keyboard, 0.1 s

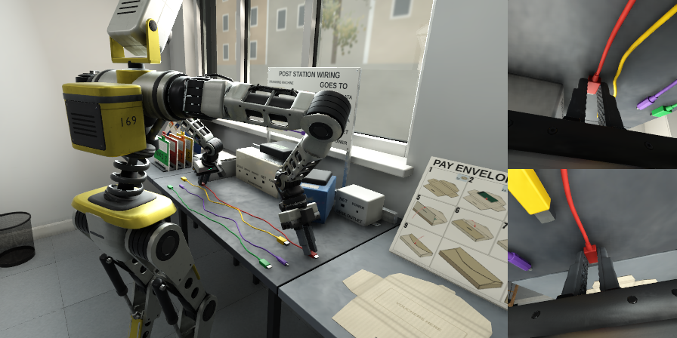R 167 471 731, 30 86 -40, 80 0 59, 15. L -219 470 1251, -30 87 40, -80 0 -60, 15. Base. Camera 1248, 1 31 95, 100 -2 0

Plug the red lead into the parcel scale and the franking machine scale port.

R> a1 r6 w1 x15 L> r4 x15
